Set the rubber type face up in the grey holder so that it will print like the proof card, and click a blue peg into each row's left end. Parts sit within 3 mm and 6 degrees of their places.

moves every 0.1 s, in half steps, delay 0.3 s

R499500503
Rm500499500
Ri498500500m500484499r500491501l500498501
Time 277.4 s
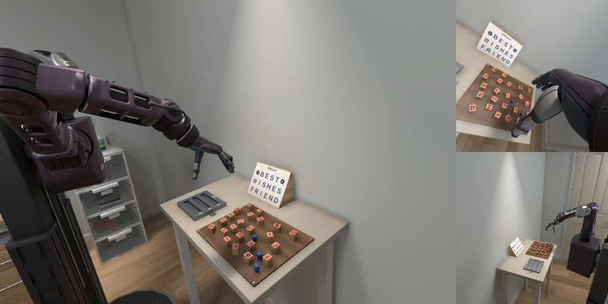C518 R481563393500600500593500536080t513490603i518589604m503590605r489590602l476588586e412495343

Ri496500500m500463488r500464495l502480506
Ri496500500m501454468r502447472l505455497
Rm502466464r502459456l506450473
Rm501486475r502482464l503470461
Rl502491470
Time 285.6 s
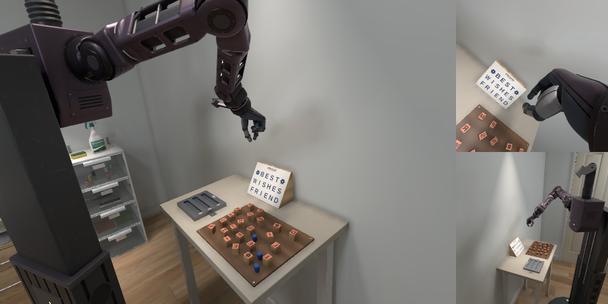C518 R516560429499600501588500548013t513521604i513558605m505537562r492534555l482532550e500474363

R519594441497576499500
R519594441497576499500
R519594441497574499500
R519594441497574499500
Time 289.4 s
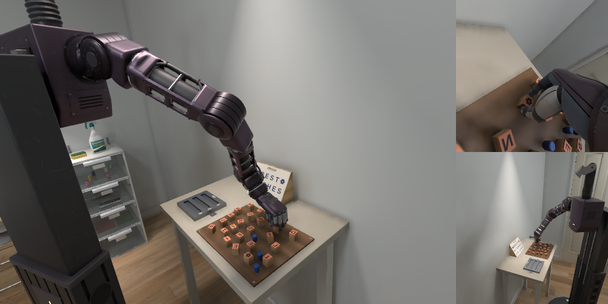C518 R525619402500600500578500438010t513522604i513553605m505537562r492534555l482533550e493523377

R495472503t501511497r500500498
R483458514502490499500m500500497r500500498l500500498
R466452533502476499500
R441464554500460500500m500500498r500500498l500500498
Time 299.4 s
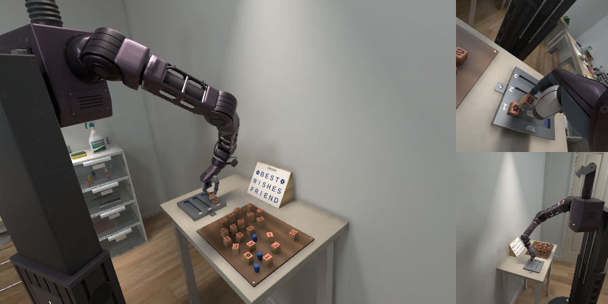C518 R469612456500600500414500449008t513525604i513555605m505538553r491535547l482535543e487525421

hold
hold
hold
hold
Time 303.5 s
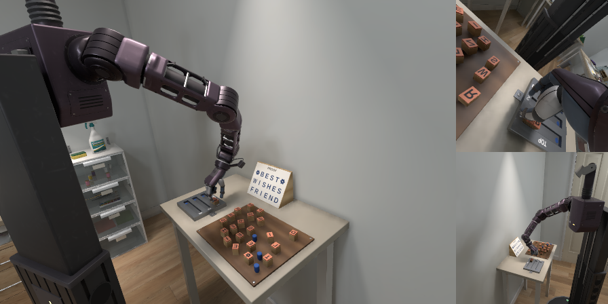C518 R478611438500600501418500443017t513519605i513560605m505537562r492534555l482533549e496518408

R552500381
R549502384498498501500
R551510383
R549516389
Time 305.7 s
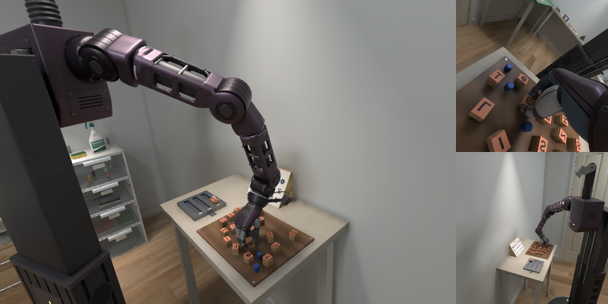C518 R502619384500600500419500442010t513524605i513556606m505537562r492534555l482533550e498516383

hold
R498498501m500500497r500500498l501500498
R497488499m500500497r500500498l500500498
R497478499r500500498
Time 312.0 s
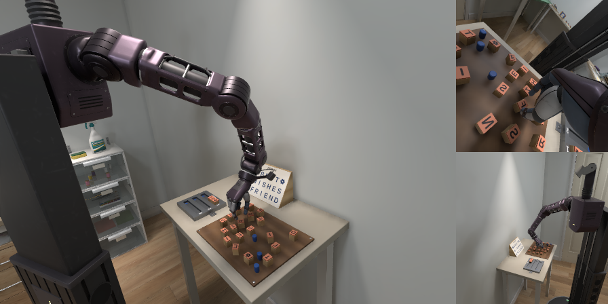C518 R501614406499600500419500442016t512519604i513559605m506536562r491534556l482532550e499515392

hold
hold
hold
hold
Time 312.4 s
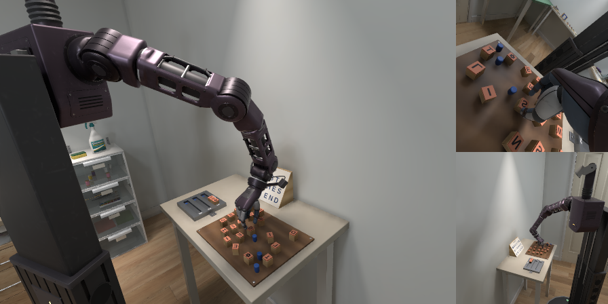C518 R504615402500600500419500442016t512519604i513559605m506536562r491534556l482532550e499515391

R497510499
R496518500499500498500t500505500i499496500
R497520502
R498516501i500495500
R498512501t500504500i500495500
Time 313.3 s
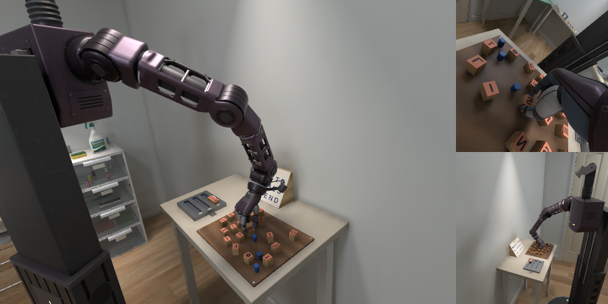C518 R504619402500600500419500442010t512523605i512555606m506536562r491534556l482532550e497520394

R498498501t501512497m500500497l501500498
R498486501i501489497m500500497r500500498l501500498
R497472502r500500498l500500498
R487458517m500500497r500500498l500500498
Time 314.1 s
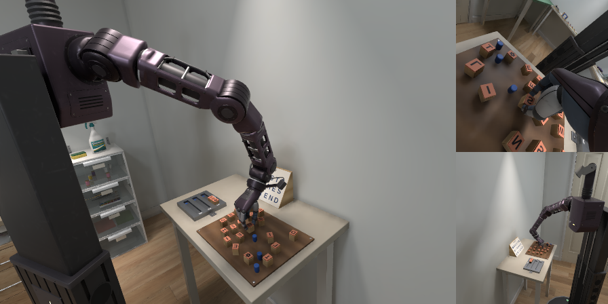C518 R502613404500600500419500442008t513525604i513554605m506537556r492534551l482533546e500513391

R432498606
R433500601
R431498602
R431500602r500501499l500501499
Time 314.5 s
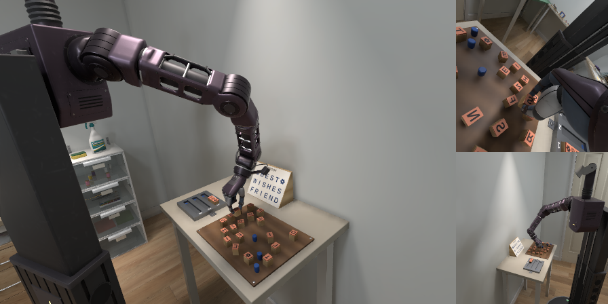C518 R489610425500600499419500442008t513525604i513554605m506537553r492534549l482534544e498515401

R431500602
R431506602
R436510597
R447512576
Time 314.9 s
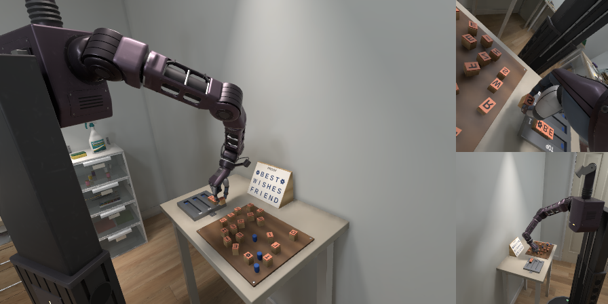C518 R477610444500600499419500442008t513525604i513554605m506537553r492535548l482534543e492520416

R464510550
R482506524
hold
hold
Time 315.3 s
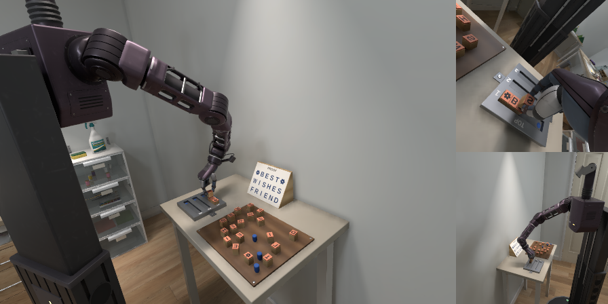C518 R465612462500600499419500442008t513525604i513554605m506537553r492535548l482535543e481525430

hold
hold
R498512501500498500500
R500524500
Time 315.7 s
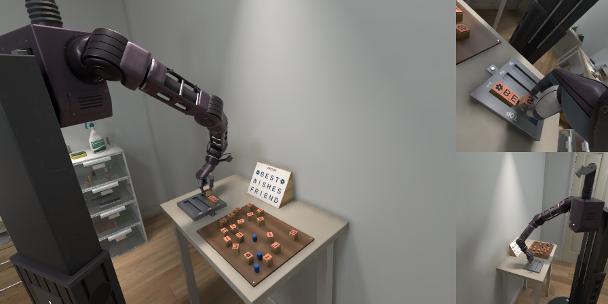C518 R464612464500600500419500442008t513525604i513554605m506537553r492535548l482535543e480526431

R500528500
R500524500
R501518497
R500510496
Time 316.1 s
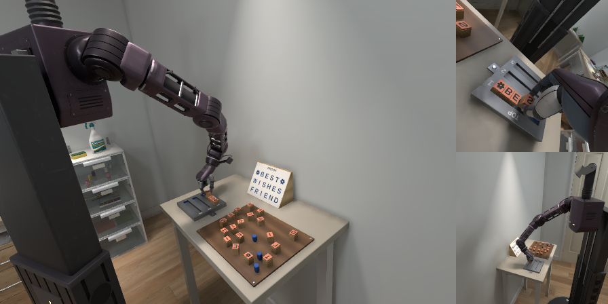C518 R464616464500600499419500441008t513525604i513554605m506537553r492535548l482535543e476528433

hold
hold
Rt501509498i501491498r500501499
Rt500503499i500497499
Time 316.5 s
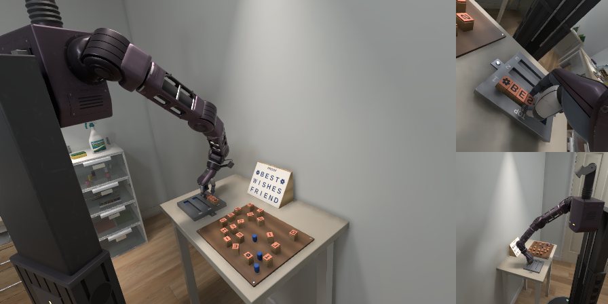C518 R465619464500600500419500441008t513525604i513554605m506537553r492535548l482535543e474530433

Rt500499500i500501500r500499500
Rt500497500i500503500r500499501
Rt500496500i500504500
hold
Rm500499503r500500502l500499502
Rt500499500i500501500m500500505r500500503l500498504
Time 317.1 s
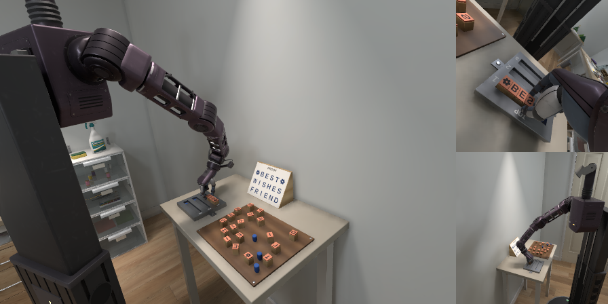C518 R465619464500600500419500441012t512522604i512557605m506537553r492535548l482535543e474530433

R497496499m500500505r500499502l500499503
R497486499m499500505r500498503
R500474496m499500504r500498503l501500501
R509468479m500500502
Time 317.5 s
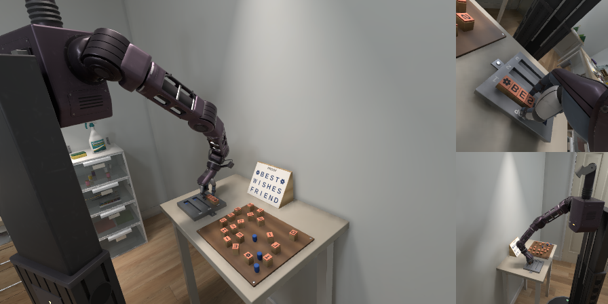C518 R465619464500600500419500441016t512520604i512560605m506537557r492535550l482533546e474530433

R521470456m500500502r500500502l500500501
R537476424l500500501e566466434
R550482398l500500501e568464417
R556490385m500500501r500501501l500500501e558466409
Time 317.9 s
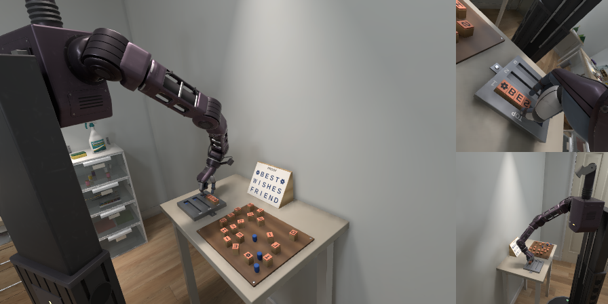C518 R466614461500600500419500441016t512519604i513560605m505537561r492533553l482533547e483525428

R557496382500502500500l500500501
R556498385l500500501
R555500383r500500501l500500501
R556500385
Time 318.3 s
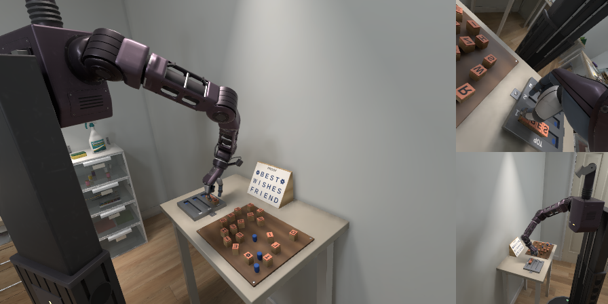C518 R477611440500600500419500441016t512519604i513560605m505536562r492533555l482533548e495518410

R557500387
R558498384
R556500385
R556500385500500500500
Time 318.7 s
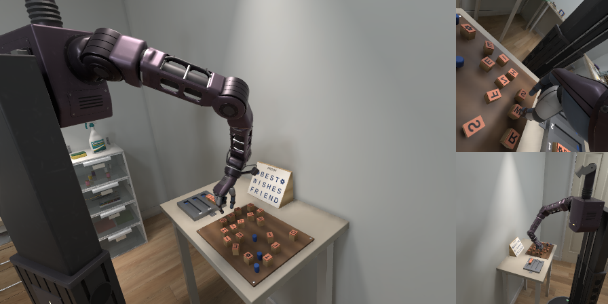C518 R488611416500600500419500442016t512519604i513560605m505536562r492534556l482533549e500513393

R556502385
R555510388
R554516393
R543514413
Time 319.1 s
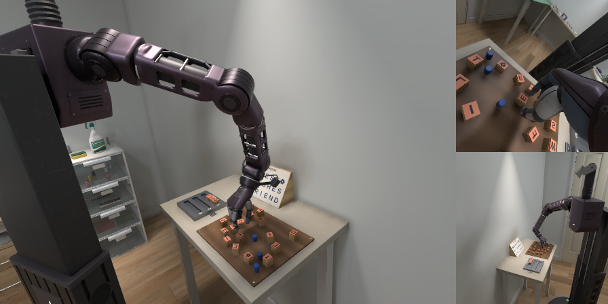C518 R501611392500600500419500442016t512519604i513560605m505536562r492534556l482533549e501509381

R527510443
R512504472
hold
hold
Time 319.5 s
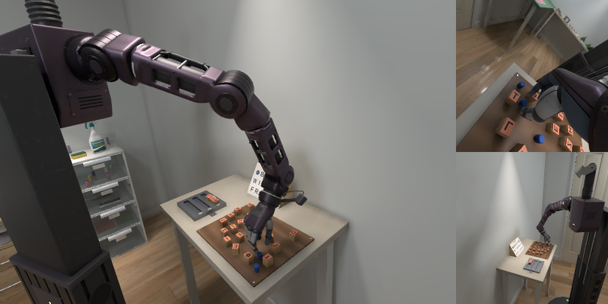C518 R511614370500600501419500442016t512519604i513560605m505536562r492534556l482533549e498513378

hold
hold
hold
R498500504500502500500
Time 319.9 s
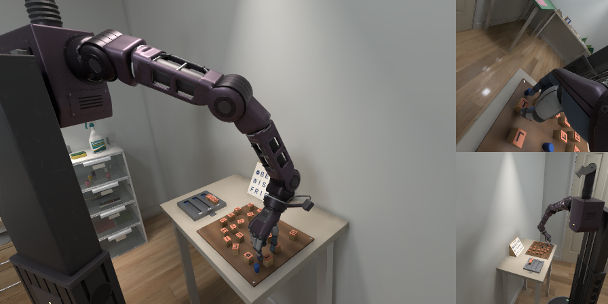C518 R512615369500600500419500442016t512519604i513560605m505536562r492534556l482533549e498513378

hold
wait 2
R497508502
R497516502t500505500i500495500
R498518501
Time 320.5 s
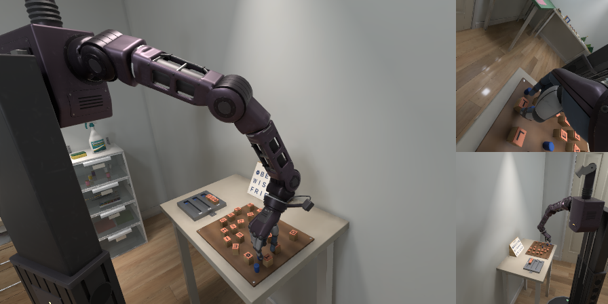C518 R512615370500600500418500443016t512519604i513560605m505536562r492534556l482533549e498513378

R498516501t500505500i500494500
R498512501t500504500i500494500
R498506501t501502499i501497499
R498502501t501506498i501493498m500500499r500500498
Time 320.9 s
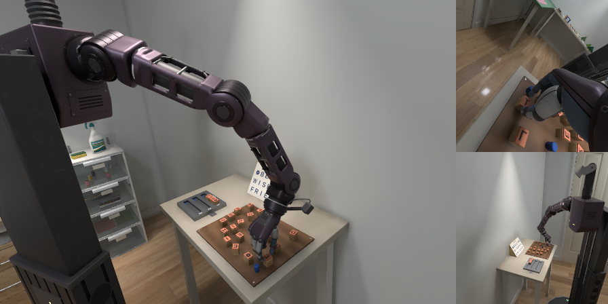C518 R512618370500600500418500443010t512523604i513556606m505536562r492534556l482533549e496518380

R498502501t501511496i502489496m500500497l501500498
Rt501512497r500500497
R498498501i502489497m500500497
R498488501m500500497r500500498l500500498
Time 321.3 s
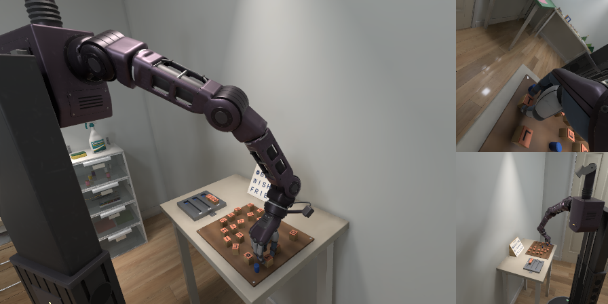C518 R512620370500600500418500443009t513524604i513554605m505537562r492534555l482533549e496519380

R498478501i501489497r500500498
R497466499m500500497r500500498l500500498
R495462503500502500500
R488466516500514500500m500500498r500500498l500501498
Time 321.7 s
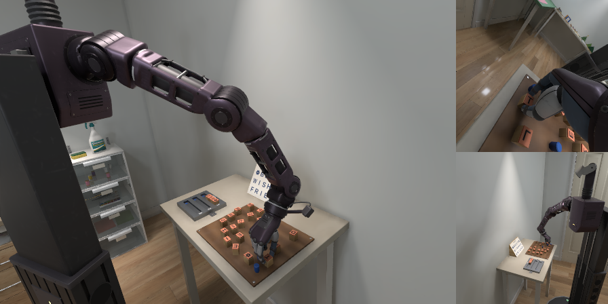C518 R512618370500600500418500442008t513525604i514554605m505537558r492533552l482533547e497517379

R480474534500530500500m500500498r500500498
R469482559498552501500
R460488578500570500500
R452494590500580500500m500501499r499501499l500501499
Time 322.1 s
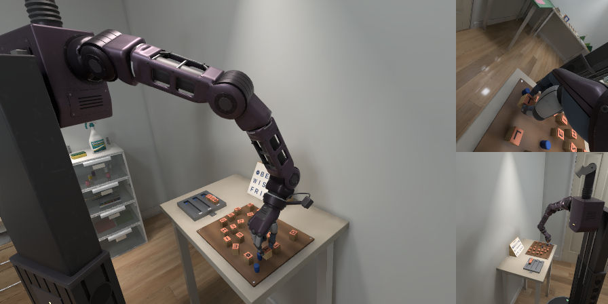C518 R511612372500600500415501448008t513524604i513554605m505537555r492533550l482534545e499509376

R451496588501580502500
R451498588501580502500
R452498590500582500500
R452500590500582500500r500501499e501490495
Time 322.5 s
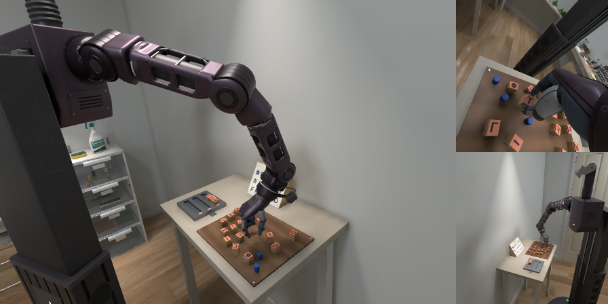C518 R502610390500600500400500501009t513524604i513554605m505538553r491534548l482535543e500507375

R454500589502580499500e501494497
R453500591502582499500
R454498589502582499500
R452500590502582499500
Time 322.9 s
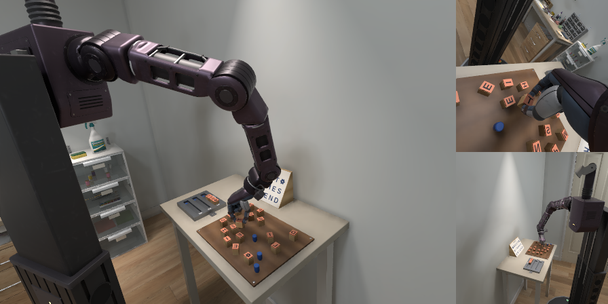C518 R492610408500600499417500556009t513524604i513554605m505538553r491535547l482535543e500506374

R452500590502580499500
R451500588500580500500
R453500587500580500500
R455500586500582500500
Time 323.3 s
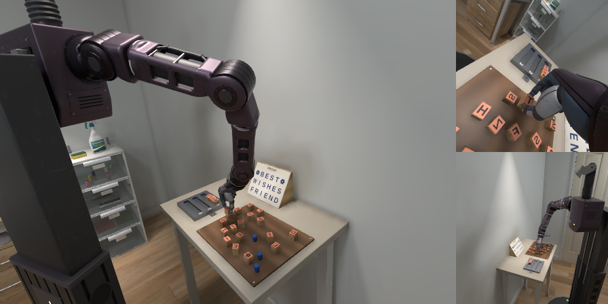C518 R484610424500600500454500589009t513524604i513554605m505538553r491535547l482535543e498509373

R455500586499582498500e436598502
R455500586501582497500e428604523
R454502589501582497500
R454508589499582498500
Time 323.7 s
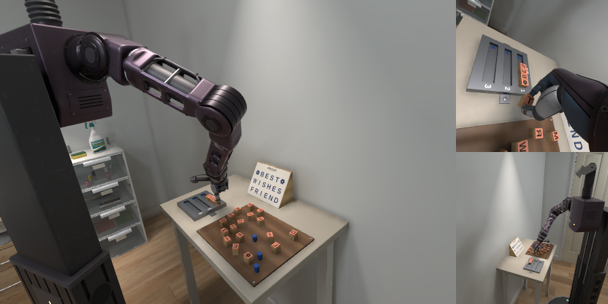C518 R475610442499600500510500600009t513524604i513554605m505538553r491535547l482535543e488526370

R454512584499578498500
R463512568499562498500
R473512545499542498500
R488508523501522497500
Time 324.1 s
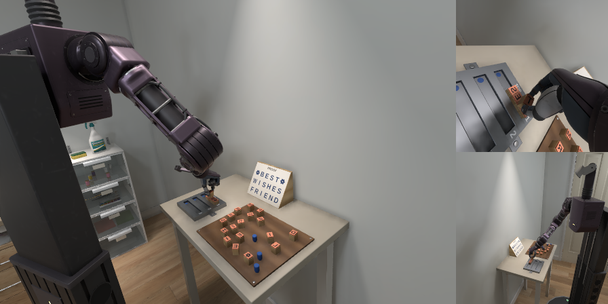C518 R466610460499600500563501578009t513524604i513554605m505538553r491535547l482535543e468548382

hold
R498500501
hold
hold
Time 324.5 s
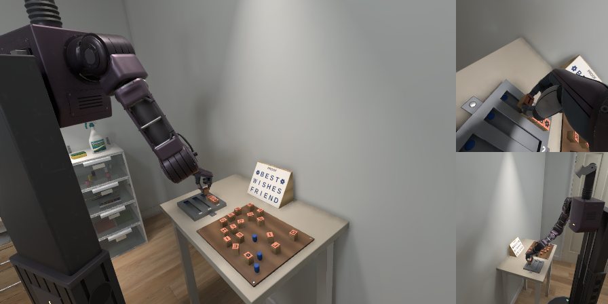C518 R462612468500600500581500559009t513524604i513554605m505538553r491535547l482535543e459553389

hold
R497512499500498500500
R498524497
R498528497500498500500
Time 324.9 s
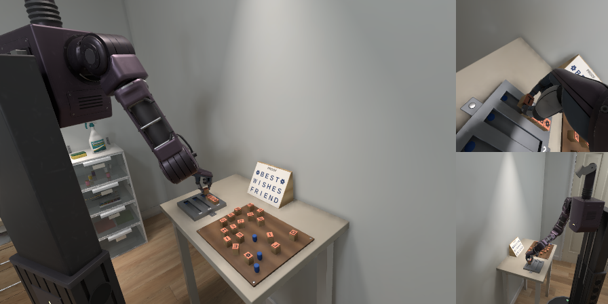C518 R462612468500600500581500559009t513524604i513554605m505538553r491535547l482535543e459553389

R499526498
R499518498
R501510497e505496501
hold
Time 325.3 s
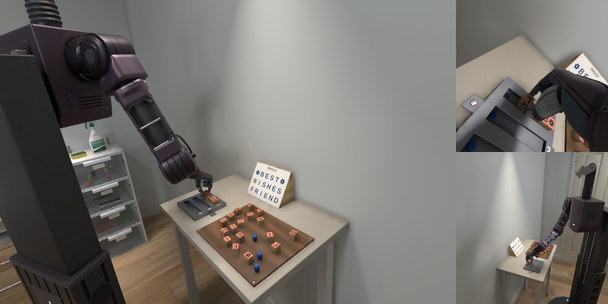C518 R462617468500600500580500560009t513524604i513554605m505538553r491535547l482535543e458554390

hold
hold
Rt500508498i502491498r500501500
Rt500503499i501497499
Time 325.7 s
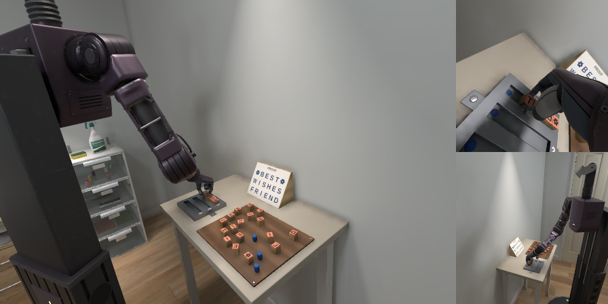C518 R462619467500600500580500560009t513525604i513554605m505538553r491535547l482535543e458553390

Rt500499500i500501500r500499500
Rt500497500i499503500r500499500
Rt500496500i499504500
Ri500503500
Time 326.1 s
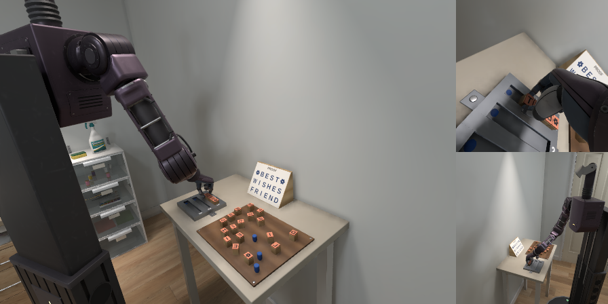C518 R462619467500600500580500560010t513524604i513556605m505538553r492535547l482535543e458553390

Rm500499503r500500502l500499502
Rt500498500m500499506r500499503
R500498500m500499506r500501504l500498505
R500486500m500500505r500500505l500500503
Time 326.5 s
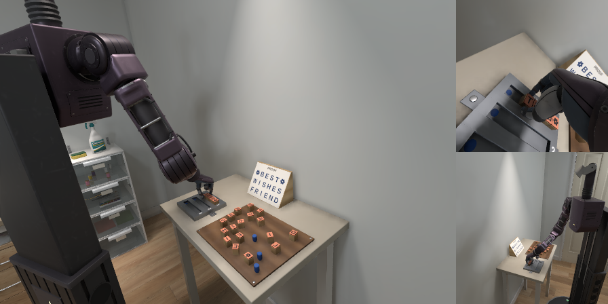C518 R462619467500600500580500560015t512520604i512559606m505538553r492535547l482535543e458553390

R500474496500498500500m500500502l500500503
R506468478500488500500m500500502r500499503
R519470452498476501500m500500502
R536478415500460500500
